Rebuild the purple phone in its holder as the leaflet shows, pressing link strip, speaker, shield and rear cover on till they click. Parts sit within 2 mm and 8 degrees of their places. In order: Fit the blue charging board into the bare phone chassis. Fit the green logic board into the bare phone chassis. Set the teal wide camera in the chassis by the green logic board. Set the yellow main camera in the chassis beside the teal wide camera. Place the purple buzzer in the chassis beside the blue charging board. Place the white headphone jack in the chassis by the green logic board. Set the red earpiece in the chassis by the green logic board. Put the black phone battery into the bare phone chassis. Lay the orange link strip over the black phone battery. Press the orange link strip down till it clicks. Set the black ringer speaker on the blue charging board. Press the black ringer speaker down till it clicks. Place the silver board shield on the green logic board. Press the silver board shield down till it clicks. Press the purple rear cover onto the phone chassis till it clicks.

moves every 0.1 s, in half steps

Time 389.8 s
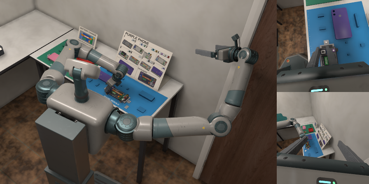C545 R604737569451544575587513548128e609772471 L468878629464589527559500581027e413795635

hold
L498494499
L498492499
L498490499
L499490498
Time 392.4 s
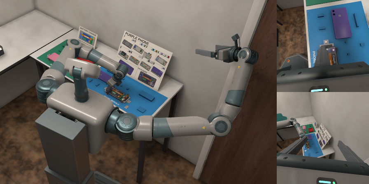C545 R604737570451544575587513548128e609772470 L468878629463589527559500581000e414794635

L497494497
hold
hold
L499494498500506500500
L505488494500516500500
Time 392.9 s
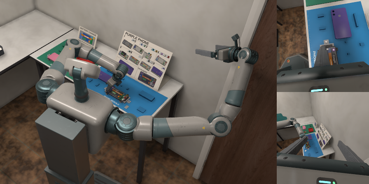C545 R604737569451544575587513548128e609771470 L468877629464589527561500580000e414794635

L520480482499538498500
L538478466498562499528
L555482453498580499500
L567488443498588499500e543480492
L571494438498590499500e543482492
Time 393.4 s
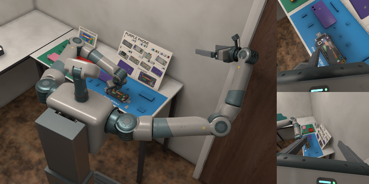C545 R604737569451544575587513548128e609771470 L478873621482590540591500541028e418790634

L573496435498592499500e540478493
L572500433498592499500
L574498433498592499500
L574498431496590499500
L572498431496590499500e525484493
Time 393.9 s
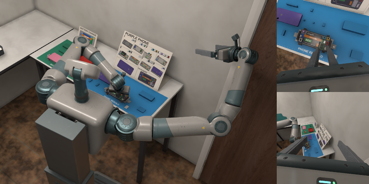C545 R604737569451544575587513548128e609772471 L494873606510591541597500475028e426787633

L565500435498582501500e523486493
L555504445498572501500e517488495
L536514460498552501500e510504497
L522518477498532499500e502506501
L507520490
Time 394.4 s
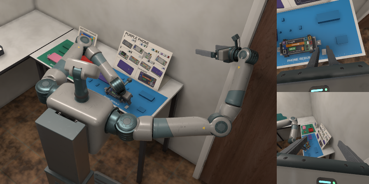C545 R604737569451544575587513548128e609771470 L504875597525591532578501438028e430785632

L501516496499506498500
hold
L498504499
hold
hold
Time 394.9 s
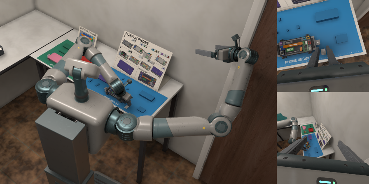C545 R604737569451544575587513548128e609771470 L504877596526591531577500436028e430787632

hold
L498506501
L498516501
L498524499
L498526499
L498518499
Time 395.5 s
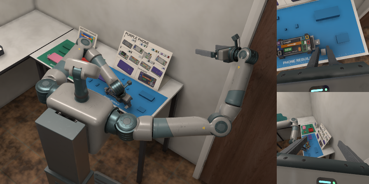C545 R604737569451544575587513548128e609771470 L504881597526591531577500436028e430790631

hold
hold
hold
L496500499500500500489
hold
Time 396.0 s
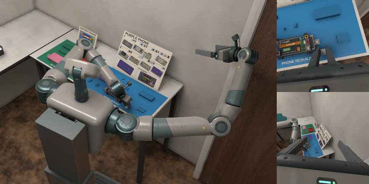C545 R604737569451544575587513548128e609771470 L504882597526591531577500436020e430791631

hold
L498498499
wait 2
L498486499
L498472501
L494456508500498500500e491464505
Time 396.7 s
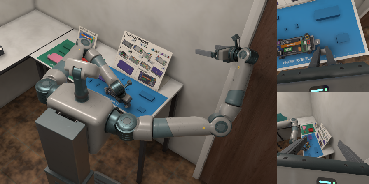C545 R604737569451544575587513548128e609771470 L504880597526591531577500436020e430790632

L487450518e481456506
L470456542500496500500e452458514
L459472566500494500500e428468519
L450490579500492500500
L453502576
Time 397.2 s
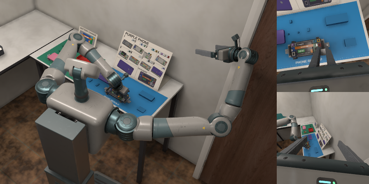C545 R604737569451544575587513548128e609771470 L498874608525591532579500439020e419782634

L464510554500496500500
L478514533
L487516514
L495514504
hold
